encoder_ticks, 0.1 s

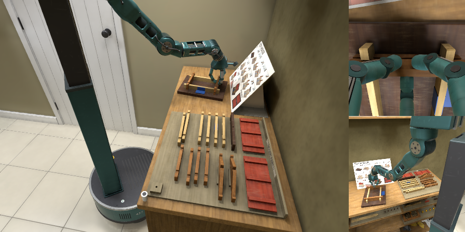R joints 7 35 53 19 -49 147, 641 -44 70, 6 -4 -100, -95 -30 -4, 16, tips 0 -16 152, 14 8 152, -14 8 151. Torso joints 769. Base. Camera -66 -976 704, 32 72 -62, 91 -41 0
2124,2444,2650,2261,1494,3721,16,0,-16,152,14,8,152,-14,8,151,769,0,0,2048

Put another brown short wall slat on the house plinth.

2124,2447,2631,2266,1510,3714,1,0,-14,151,10,6,150,-6,4,147,769,0,0,2048
